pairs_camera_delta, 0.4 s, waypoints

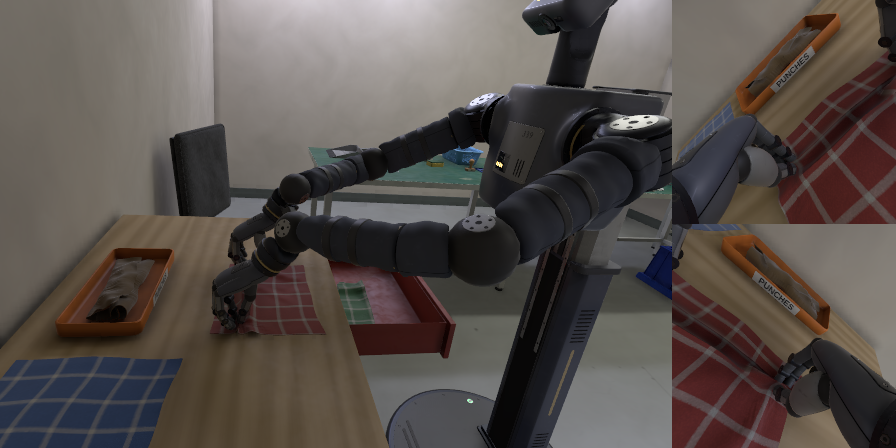R -215 103 976, -10 93 35, -97 -2 -22, 0, tips 16 40 122, 21 55 125, 4 56 124, -13 52 122, -28 54 109. L -194 179 779, -10 93 36, 99 10 3, 0, tips 16 -37 126, 22 -50 126, 4 -51 126, -12 -47 121, -28 -49 109. Base. Camera 1279, 9 -93 -36

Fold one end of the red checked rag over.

R: position x=+0 y=-1 z=+0 grip=-1 thumb thumb_x=+0 thumb_y=+8 thumb_z=-3 index index_x=+0 index_y=-6 index_z=-2 middle middle_x=+0 middle_y=-3 middle_z=-1 ring ring_x=+0 ring_y=+0 ring_z=+0 little little_x=+0 little_y=+0 little_z=+0 | L: position x=+0 y=+0 z=+0 rotation rx=+0.0 ry=+0.0 rz=-0.1 thumb thumb_x=+1 thumb_y=-20 thumb_z=-7 index index_x=-2 index_y=+11 index_z=-4 middle middle_x=+0 middle_y=+7 middle_z=-3 ring ring_x=+0 ring_y=+0 ring_z=+0 little little_x=+0 little_y=-1 little_z=+0 | base forward=+0 left=+0 turn_left=+0.0
